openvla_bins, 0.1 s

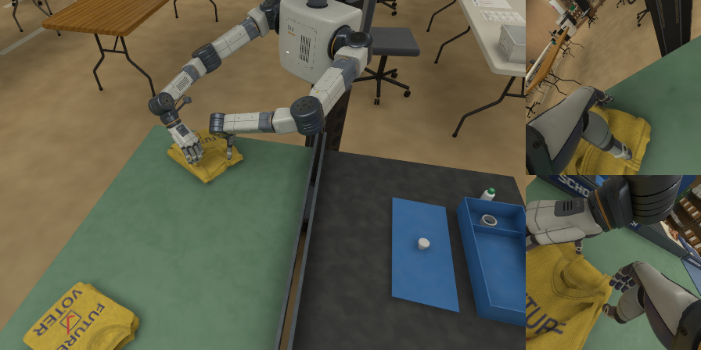R -269 -77 1311, 1 70 71, 77 45 -45, 38, tips 15 21 124, 21 73 125, 4 73 125, -13 73 122, -27 76 109. L -131 -115 1412, 0 70 71, -7 71 -70, 96, tips 15 12 123, 21 -102 125, 4 -106 126, -12 -107 121, -28 -105 102. Camera 1769, 0 -70 -71

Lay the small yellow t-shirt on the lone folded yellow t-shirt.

128 128 128 128 128 128 100 128 128 128 128 128 128 128 128 128 128 128 128 128 128 128 127 129 127 128 128 128 255 128 128 128 128 128 128 128 128 128 128 128 128 128 128 128
